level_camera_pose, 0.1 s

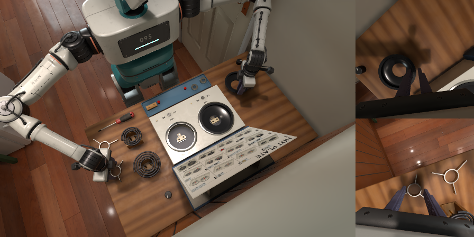R -317 989 141, 0 100 0, -1 0 100, 60. L 315 971 554, 0 100 0, -3 0 -100, 22. Base. Camera 1809, -1 93 38, 100 1 0
R421747285500600500499500600060 L579743388500600500497500400022 B500500500

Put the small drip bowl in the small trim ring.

hold
